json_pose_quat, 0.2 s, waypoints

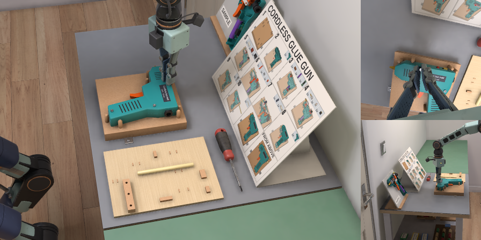R 574 8 903, 0 1 -100, 44 -90 0, 6. Base. Camera 338 -1027 1880, 17 66 -73, 97 -23 3
{"arm": {"position": [0.574, 0.008, 0.903], "rotation": [0.002, -0.974, -0.226, -0.002], "gripper": 0.006}, "base": [0.000, 0.000, 0.000]}

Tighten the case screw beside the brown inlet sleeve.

{"arm": {"position": [0.574, 0.009, 0.903], "rotation": [0.002, -0.991, -0.136, -0.002], "gripper": 0.000}}
